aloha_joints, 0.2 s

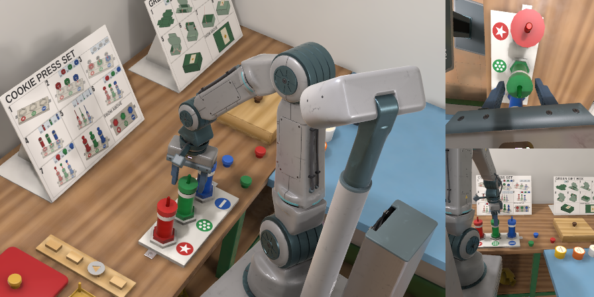R joints 21 7 12 136 -3 37 -117, 382 -56 126, 0 -1 -100, 94 35 0, 58. Torso joints 531. Base. Camera -344 1019 1367, 39 -65 -65, -78 -61 13
[0.367, 0.123, 0.212, 2.369, -0.057, 0.647, -2.035, 0.52, 0.531, 0.000, 0.000, 0.000]

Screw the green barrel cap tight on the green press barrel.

[0.415, 0.125, 0.258, 2.369, -0.062, 0.644, -2.461, 0.52, 0.531, 0.000, 0.000, 0.000]
